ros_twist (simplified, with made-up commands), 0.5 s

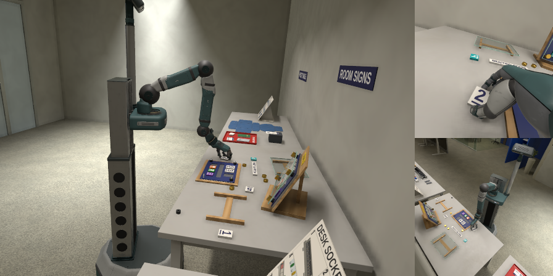R 523 17 15, 23 37 -90, 85 -53 0, 29, tips 16 16 124, 16 77 126, 7 44 72. Base. Camera 170 -1566 606, 14 95 -28, 99 -13 5

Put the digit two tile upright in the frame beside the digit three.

twist: {linear: {x: 0.001, y: 0.003, z: 0.002}, angular: {x: -0.50, y: 0.20, z: 0.62}}
gripper: {position: 0.014}
thumb: {thumb_x: 0.000, thumb_y: 0.005, thumb_z: 0.000}
index: {index_x: -0.001, index_y: -0.005, index_z: -0.001}
middle: {middle_x: 0.000, middle_y: 0.000, middle_z: -0.009}
cmd_vel: {linear: {x: 0.000, y: 0.000}, angular: {z: 0.000}}
